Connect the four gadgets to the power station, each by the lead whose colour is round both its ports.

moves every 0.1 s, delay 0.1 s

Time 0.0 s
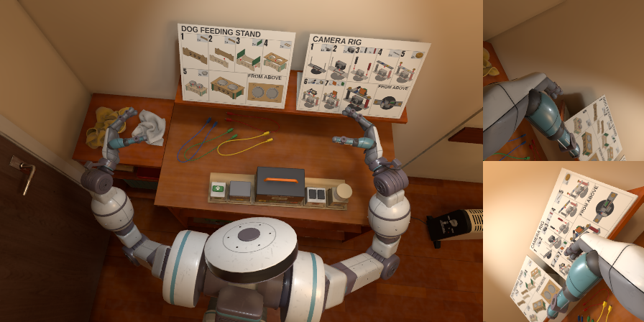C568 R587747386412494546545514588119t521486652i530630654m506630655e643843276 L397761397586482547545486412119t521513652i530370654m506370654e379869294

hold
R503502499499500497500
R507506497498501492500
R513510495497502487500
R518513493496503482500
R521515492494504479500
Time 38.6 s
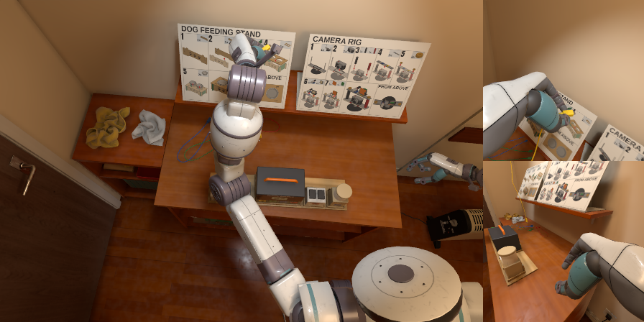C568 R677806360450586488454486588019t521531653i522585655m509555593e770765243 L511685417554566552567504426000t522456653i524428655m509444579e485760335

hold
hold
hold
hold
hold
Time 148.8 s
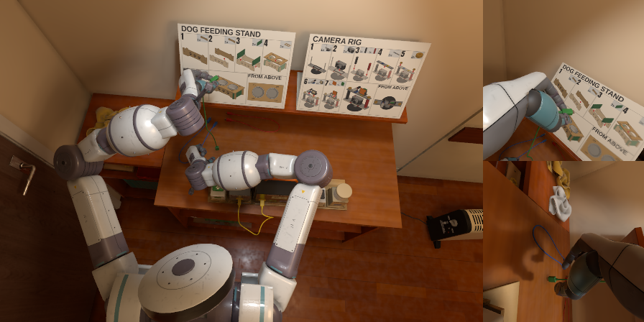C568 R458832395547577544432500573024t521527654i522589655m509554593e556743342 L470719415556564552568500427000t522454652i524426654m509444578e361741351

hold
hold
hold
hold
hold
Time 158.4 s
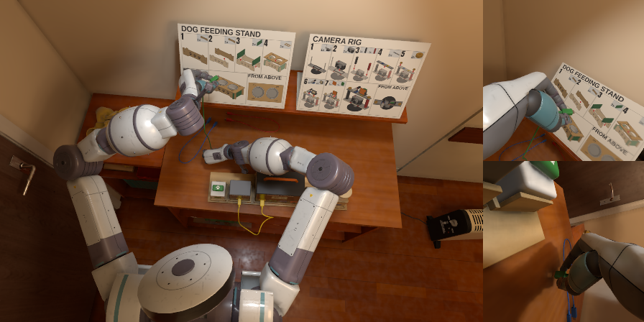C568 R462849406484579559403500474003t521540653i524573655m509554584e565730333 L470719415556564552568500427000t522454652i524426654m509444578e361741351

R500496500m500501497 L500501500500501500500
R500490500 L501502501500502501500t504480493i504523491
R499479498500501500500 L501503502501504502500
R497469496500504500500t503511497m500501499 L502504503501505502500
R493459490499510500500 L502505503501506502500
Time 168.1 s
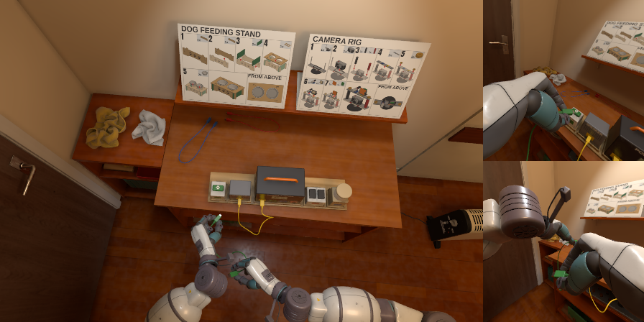C568 R492809267434575505471468590004t522539653i524572655m509556579e649782218 L469803313534569564580514442000t522455652i524427654m509444578e395800182

R512548534501501508500 L497541509499480494500e527524513
R512548534501501508500 L498540510500480494500e529524513
R512546534502502508500 L498540510501480495500e531523513
R511547533502502508500 L498540510501480495500e532522513
R511547533502502508500 L498540508501482496500e530520510
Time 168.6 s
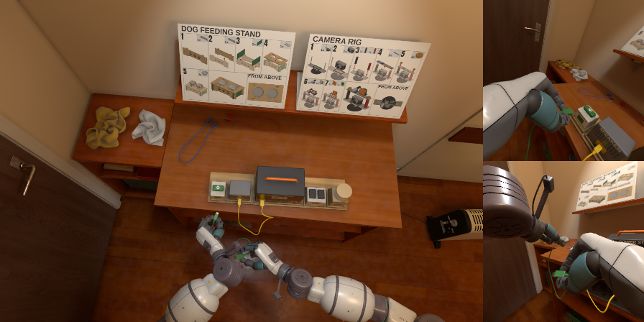C568 R497832284425566508477463590004t522539653i524572655m509556579e651798213 L467822318518566573596505473000t522455653i524427654m509444578e408812188

R511545532501501507500 L499539507501485496500e526519507
R510539527501501506500 L500534504e517515503
R508530521501501505500 L500527501e509512500
R504516511 L499514500500499500500
R501505504501501501500
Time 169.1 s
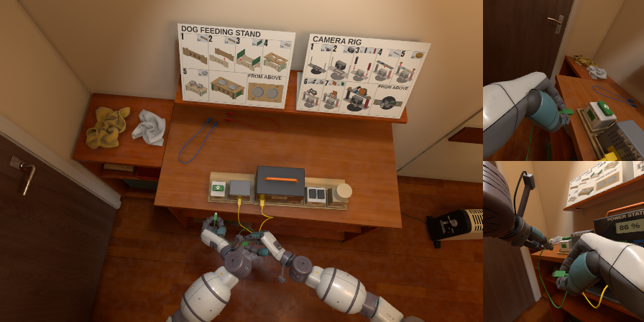C568 R502853298418557510482459590004t522539653i524572655m509556579e646818208 L466840321506564577600500492000t522455653i524427654m509444578e419821190

R500499500
hold
L500501500
hold
R499499500
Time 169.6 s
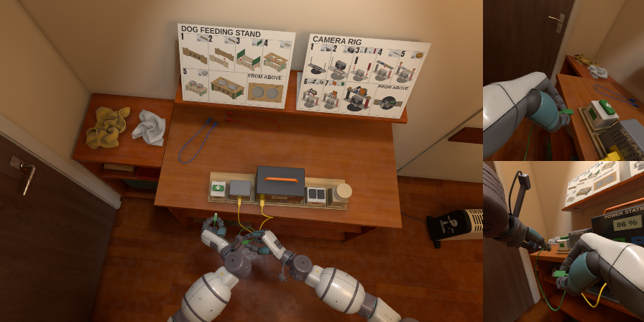C568 R503854299418556511483458589004t522539653i524572655m509556579e646821207 L466841321506564577600500493000t522455653i524427654m509444578e419822190

R499498501 L499500500
R499499501
hold
hold
hold
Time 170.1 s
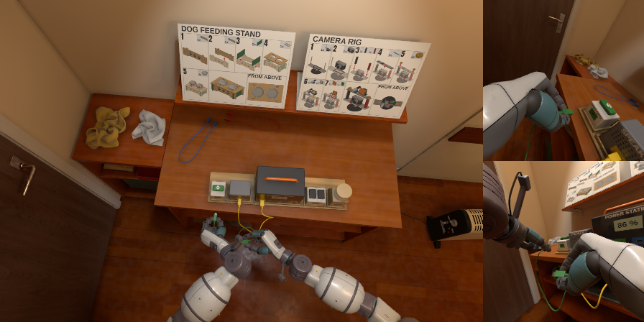C568 R503854299418556511483458589004t522539653i524572655m509556579e646821208 L465842321506564577600500493000t522455653i524427654m509444578e419822190

L501502510499499499500
L502505521498499498500
L505507530498498497500e524492516
L504508532498498497500
L503504529
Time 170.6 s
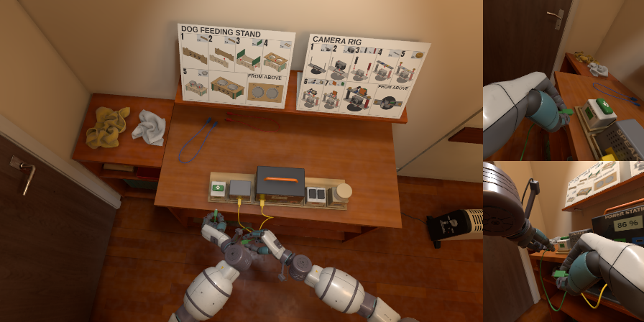C568 R503854299418556511483458589004t522539653i524572655m509556579e646821208 L466844328506566575600497494000t522455653i524427654m509444578e425820194

R500499500 L502502521499499499500
L501500511
L500499504
hold
hold
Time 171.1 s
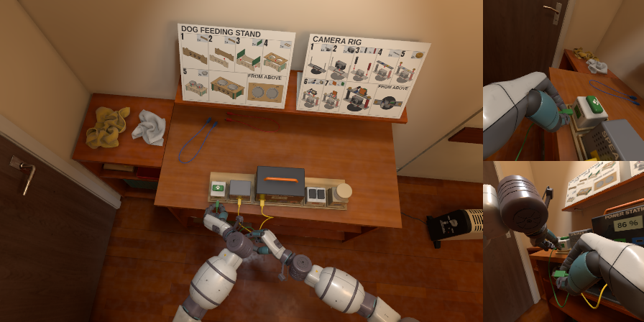C568 R503854299418556511483458589004t522539653i524572655m509556579e646821208 L467845337506567574600495496000t522455653i524427654m509444578e433818198

hold
hold
L500499500
hold
hold
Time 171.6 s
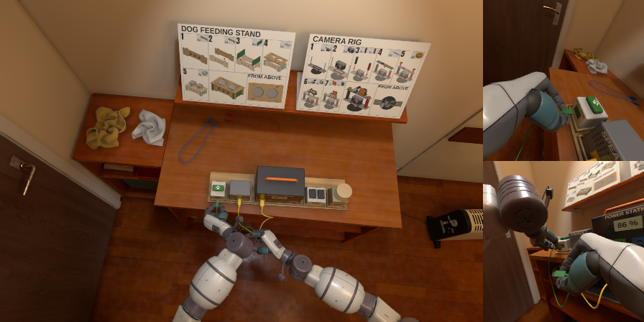C568 R503854300418556511483458589004t522539653i524572655m509556579e646821208 L467844337506567574600495496000t522455653i524427654m509444578e433818198

hold
hold
hold
L500501504499499500500
L501501507
L502501508499499500500
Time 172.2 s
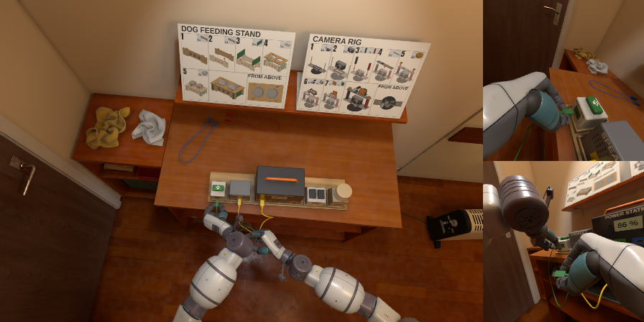C568 R503854299418556511483458589004t522539653i524572655m509556579e646821208 L467845338506567574600495497000t522455653i524427654m509444578e435817199

L500501506
L500500504
L500499503
L500500503
hold
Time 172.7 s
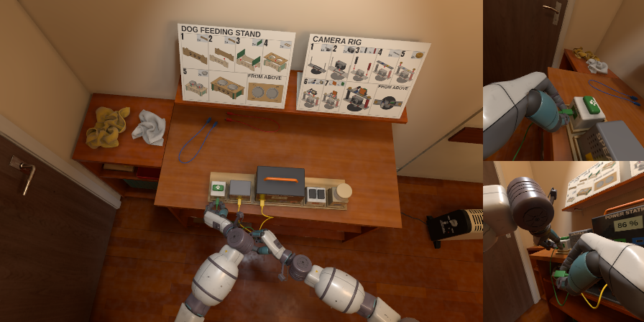C568 R502854299418556511483458589004t522539653i524572655m509556579e646821208 L467845340505568574600495498000t521454652i524427654m509444578e437816200

hold
hold
hold
hold
hold
L501500503500497497500
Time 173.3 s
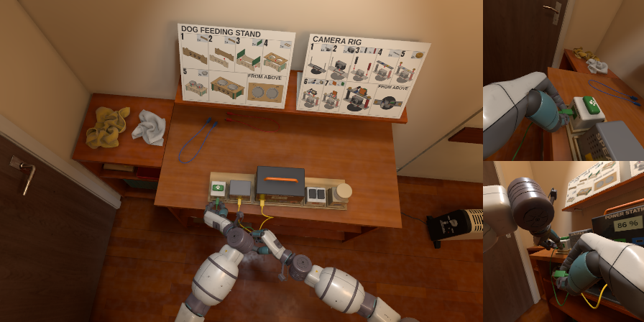C568 R503854299418556511483458589004t522539653i524572655m509556579e646821208 L467845340505568574600495498000t521454652i524427654m509444578e437816200

L501500505500495494500
L501500507499494493500t507479492
L501500508499494493500e514492507
L502500507500495495500e511493506
hold
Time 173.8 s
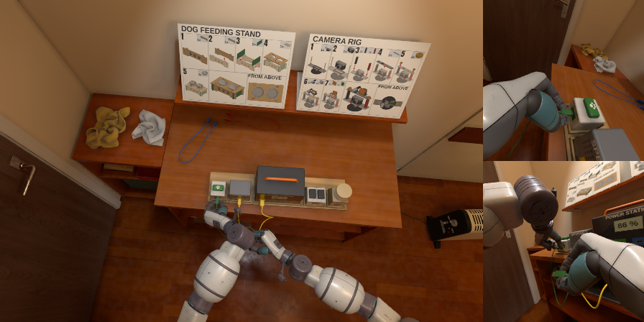C568 R502854299418556511483458589004t522539653i524572655m509556579e646821208 L467844341505568573599485507000t519454652i524426654m509444578e441815202

L501501503501502502500
L501500501501505505500
L501501501500505505500
hold
hold
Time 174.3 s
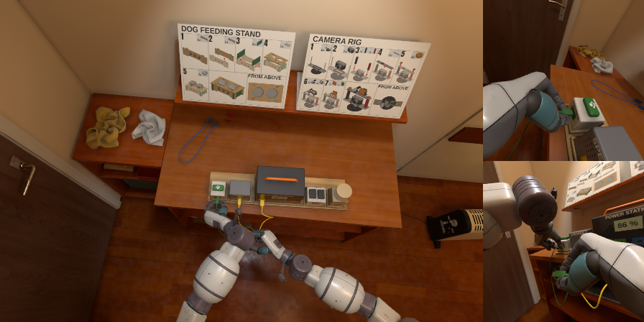C568 R502854299418556511483458589004t522539653i524572655m509556579e646821208 L467845341505568573599490503000t520454652i524426654m509444578e440815202

Lt509475491i505526489
L501500504t509470487i506531485
L501500508501498497500t509469487i505533485
L503500511500496495500i504534484
L503500510500496495500t511470487i505533484
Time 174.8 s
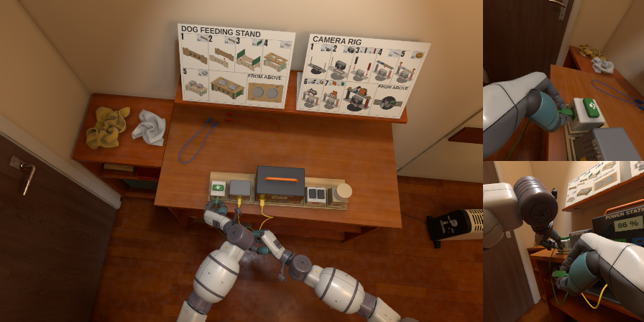C568 R502854299418556511483458589004t522539653i524572655m509556579e646821208 L467845342505568573599487506000t518453652i524426654m509444578e442815202

L502501507t507469486i506532485
L501501501501502502500
L500501498501505505500
L501501498501505505500
hold
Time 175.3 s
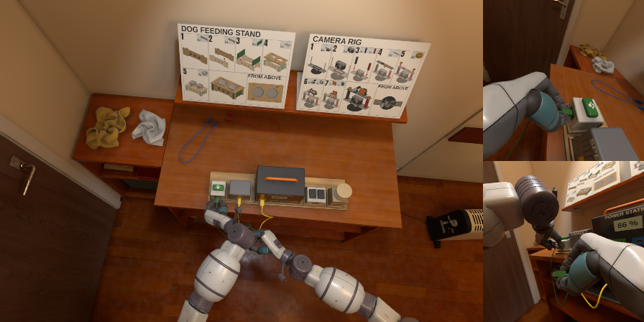C568 R503854300418556511483458589004t522539653i524572655m509556579e646821208 L468845342505568574599489504000t520453652i525426654m509444578e441815202

hold
hold
hold
Re498510495
hold
Re497516492
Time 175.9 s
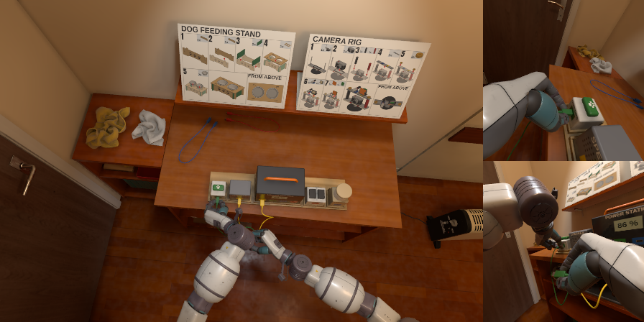C568 R503854300418556511483458589004t522539653i524572655m509556579e645822207 L468845342505567574599490503000t520453652i525426654m509444578e440815202

Re497517492
Re496518492
Re497516492
Re495517492
Re494519491
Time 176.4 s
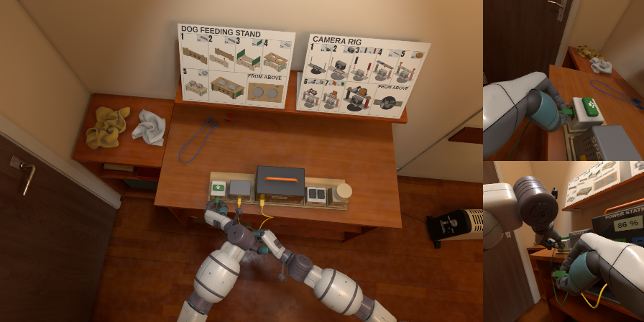C568 R502854300418556511483458589004t522539653i524572655m509556579e644829204 L468845342505567574599490503000t520453652i525426654m509444578e440815202

Re493520490
Re492522489
Re490524488
Rt504511497e490524488
hold
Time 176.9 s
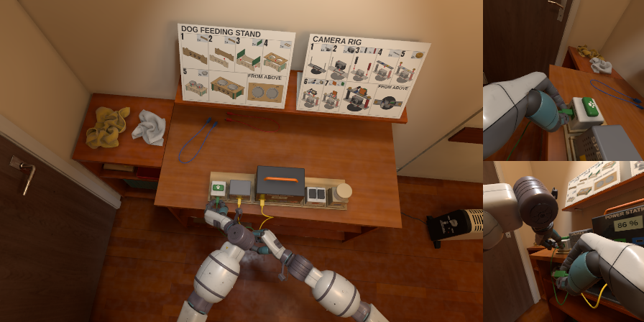C568 R502854299418556510483458589004t522539653i524572655m509556579e640839199 L468845342505567574599490503000t520453652i525426654m509444578e440815202

R500501500
hold
hold
Rt501511497
R500499500500501500500 Lt502482493i502519493
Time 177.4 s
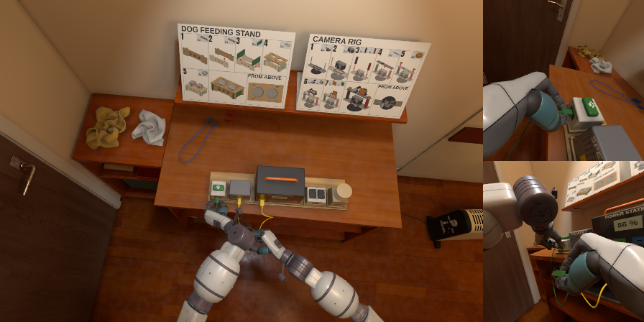C568 R502854299418556511483458589004t524539653i524572655m509556579e639843197 L468845342505567574599490503000t520453652i525426654m509444578e440815202

R501498500500503500500 L500500499t500498500i500502500
R502498501499505500500 L500500498t500501500i500499500
R503499501498506500500
R504498502498507500500 Lt500500499i500500499
R503497501499507500500 Li500500499
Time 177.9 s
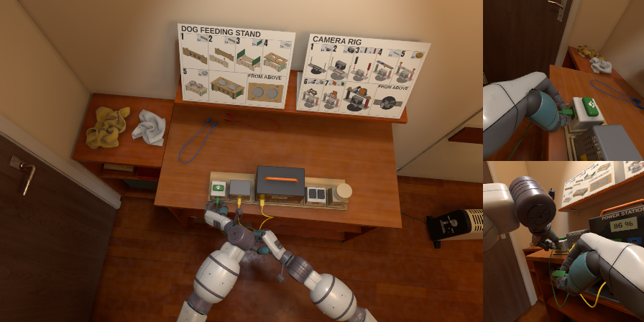C568 R503853300419556515488460591004t523539653i524573655m509556579e636849193 L468845341505567574599490502001t520456653i525424655m509444578e440816201

R504497502498509500500 L499498498t500504500i500496500
R506495503497513500500 L499494493t501510500i499492500m500501506
R507494504496517500500 L499490490t501510501m500503509
R509493504496519500500 L499488488t501506501i498497501m500501510e488497497
R509493505496521500500 L499485487t501502501i499501501m500500508e487495497
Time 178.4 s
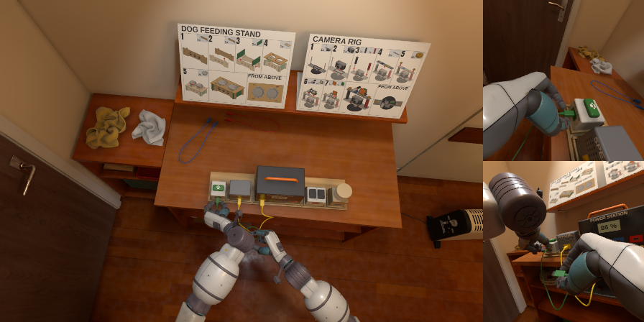C568 R507851302423557529509465593004t523539653i524573655m509556579e620867182 L468842338505567574599490502013t520465653i524416654m509446585e436816200

R509493505496521501500 L499479485m500500503e485495496
R508493505495522501500t500511497 L498472481499501500500m499500503e481495495
R509493505495522501500 L493463477499503500500e473491493
R508492505496522502500 L488461471498507501500
R508492505496521502500 L479466463497512503500
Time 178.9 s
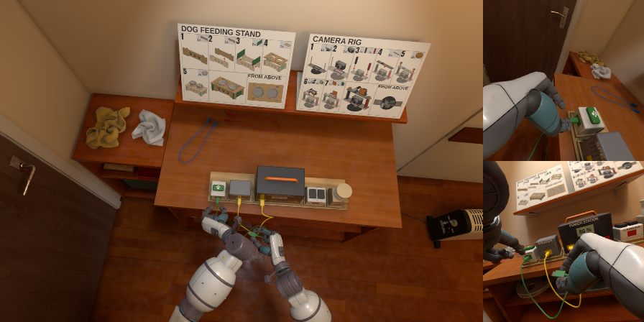C568 R512848305434559547539472588004t522540653i524573655m509556579e600878176 L467831330506568573600490501014t521466653i523418655m508446592e428814198

R507492505496521502500e457506500 L473475457496515504500e442495469
R506491505496521502500e471499509 L470480456495517505500e439493463
R507491506497521502500e478495515 L470480456495518505500e441491460
R507491506497521503500e485491521 L471480456495519505500e444490457
R507492506497521503500e491487526 L470480455496518505500m500500501e447488455
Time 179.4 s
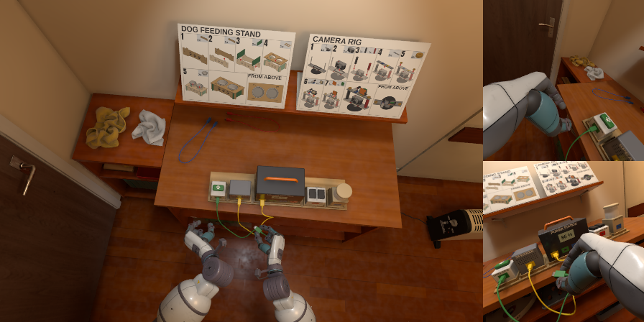C568 R517844309452560564568480570004t522540653i524573655m509556579e582881177 L455818310518573566597496477014t521466653i523418655m508446592e401810183

R507491507497521503500e489486527 L470480455497518505500e450486453
R507492507497521503500e488484529 L471481455497518505500e453485451
R506492506497521504500e485484528 L471481456497518505500e457484449
R506491507497521504500e488481530 L471480456497518506500e460482447
R506492507498521504500e482482527 L471480456498518506500e463481445
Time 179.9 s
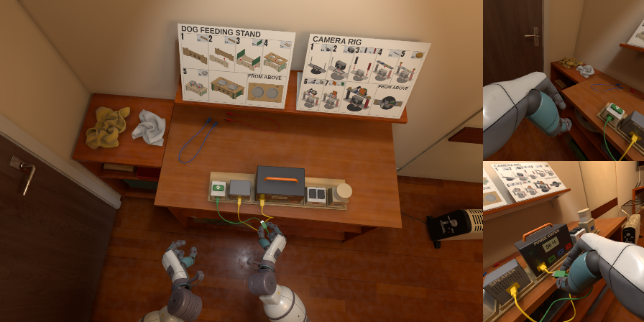C568 R522840312473560575590488542004t522540653i524573655m509556579e577874189 L440808287529578555586503449014t521466653i523418655m508446593e377804160

R507492508498521504500e475484522 L471480455498518506500e466480443
R507492507498521504500e468487517 L471481455498518506500e469480441
R507492507499520505500e468486515 L471480456499518505500e473479440
R507496507499520504500 L472480457499518505500e477479439
R505503506499516503500 L474482460500516505500e482480443
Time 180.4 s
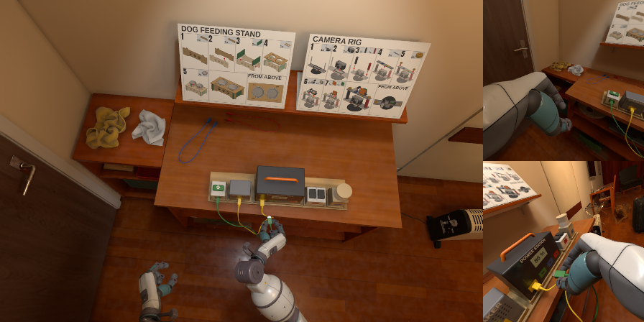C568 R527836316496561579600497508004t522540653i524573655m509556579e565867199 L426799264535583543566510426014t521466653i523418655m508446593e360794132

R502513504500509502500 L478485467500513504500
R501518502 L485490477500509503500
L493494489500505501500
R500503501
hold
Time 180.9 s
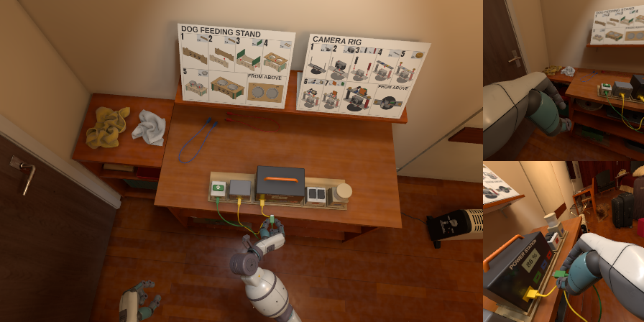C568 R529841317505561579600501493004t522540653i524573655m509556579e559866199 L417792250537586536550515415014t521466653i523418655m508446593e354787112

hold
hold
hold
hold
R501500499
hold
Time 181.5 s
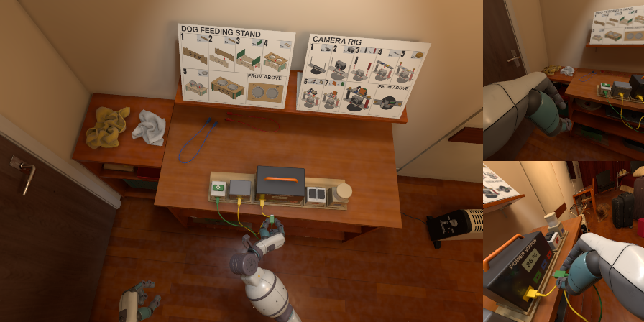C568 R529841317505561579600500493004t522540653i524573655m509556579e559866200 L417793250537586536550514414014t521466653i523418655m508446593e354787112

hold
hold
R501504509497501500500
R502509519495502500500
R503512528493502500500
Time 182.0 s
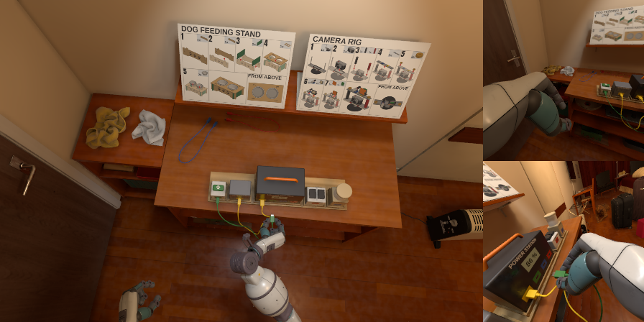C568 R530842319506563577600500492004t522540653i524573655m509556579e559865200 L417793250537586536550514414014t521466653i523418655m508446593e354787112

R504512530493502500500
R503508527e495484517
R502503520498500501500
R501501511
hold
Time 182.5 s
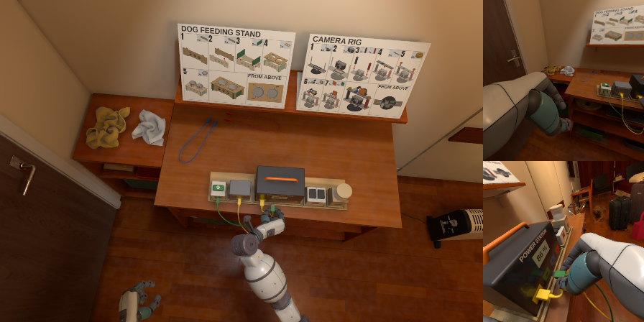C568 R531846331507569572599500490004t521540653i524573655m509556579e555858208 L417793250537586536550514414014t521466653i523418655m508446593e354787112

R500500500
hold
hold
hold
hold
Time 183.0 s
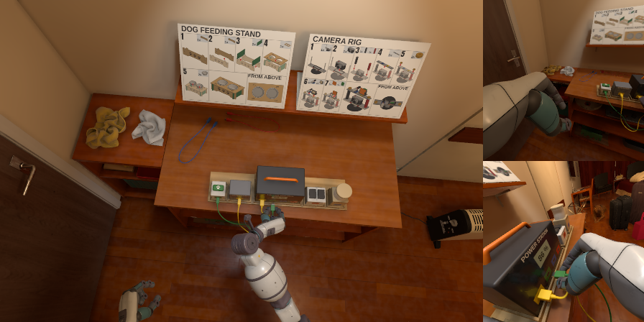C568 R531846332507569572600500490004t521540653i524573655m509556579e555857208 L417793250537586536550514414014t521466653i523418655m508446593e354787112

hold
hold
hold
hold
R499499504501502499500
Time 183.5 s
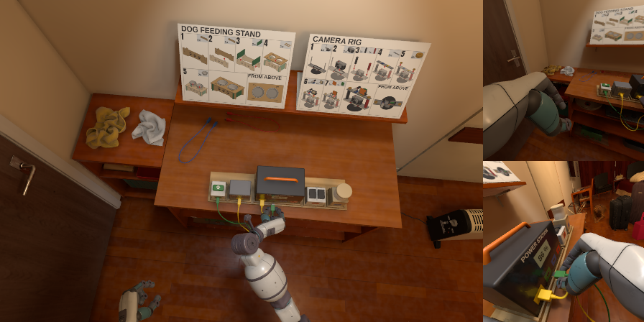C568 R531846332507569572600500490004t521540653i524573655m509556579e555857208 L417793250537586536550514414014t521466653i523418655m508446593e354787112

R498497508501503498500
R498497508
R499499506
R501501504 L500500500
R501500504
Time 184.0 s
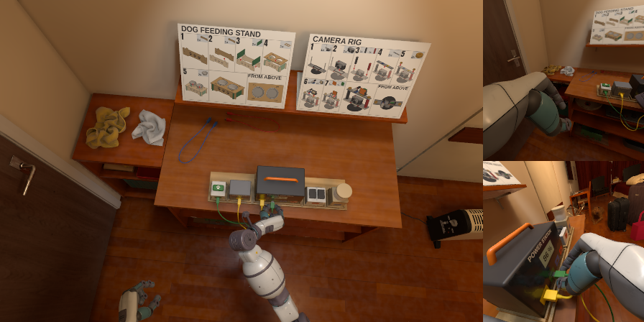C568 R531846335510568572599498487004t521540653i524573655m509556579e553855210 L417793250537586536550514414014t521466653i523418655m508446593e354787112

hold
hold
hold
R500500505501503503500t503518495i503481493
R500500509501505506500t504523493i504476491
R500500511501507507500
